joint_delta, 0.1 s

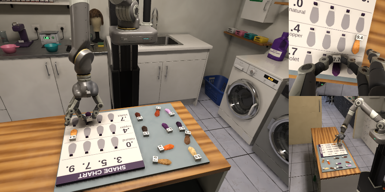R joints 43 50 9 113 -3 8 44, 514 -277 81, 22 -2 -97, 12 -99 4, 21, tips 0 -23 176, 30 98 176, 0 20 178, -30 98 176. Torso joints 967. Base. Camera 1218 -208 617, -81 24 -53, 26 97 4

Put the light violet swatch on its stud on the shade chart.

R477507471498540478547485t500509497i500500500m500485495r500500500
